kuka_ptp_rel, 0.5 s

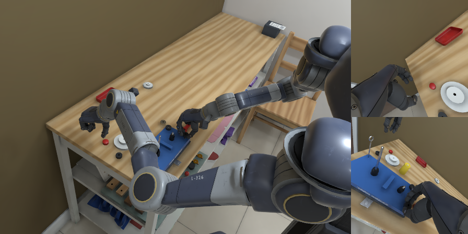R joints 80 45 -124 114 2 -67 65, 403 -190 62, 0 0 -100, 99 -11 0, 14, tips 18 32 124, 24 61 125, 5 62 125, -9 41 58, -21 41 52. L joints 4 56 -59 52 23 -58 40, 664 21 106, 0 0 -100, -100 9 0, 39, tips 15 -20 124, 24 -73 125, 6 -74 125, -10 -40 66, -22 -39 59. Torso joints 662. Base. Camera 212 556 820, 24 -71 -66, -89 -43 15

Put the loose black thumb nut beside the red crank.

R: PTP_REL {A1 4.87, A2 1.99, A3 3.50, A4 1.46, A5 2.81, A6 -2.97, A7 1.35}
R: GRIP(0.0)
R: SET_thumb({thumb_x -0.6, thumb_y -8.4, thumb_z 4.3})
R: SET_index({index_x 0.7, index_y 3.6, index_z 1.9})
R: SET_middle({middle_x 1.0, middle_y 0.5, middle_z 0.5})
R: SET_ring({ring_x -0.5, ring_y 1.4, ring_z -1.0})
R: SET_little({little_x -0.2, little_y 0.3, little_z -1.0})
L: PTP_REL {A1 -0.09, A2 0.01, A3 0.01, A4 -0.24, A5 0.03, A6 0.16, A7 -0.03}
L: GRIP(38.3)
